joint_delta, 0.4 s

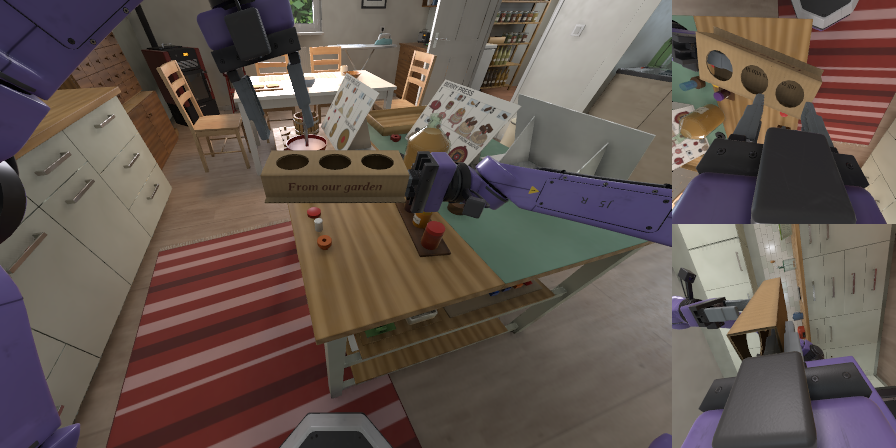R joints 148 52 36 111 56 -61 -1, 460 -64 1063, -1 100 0, 0 0 -100, 6. L joints 140 18 81 58 17 -144 -64, 460 70 1165, -3 -22 -98, -14 97 -21, 55. Torso joints 553. Base. Camera 132 -1 1279, 72 0 -69, 0 -100 0

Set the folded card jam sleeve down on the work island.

R498498501499501501498497 L505430448541438534412500
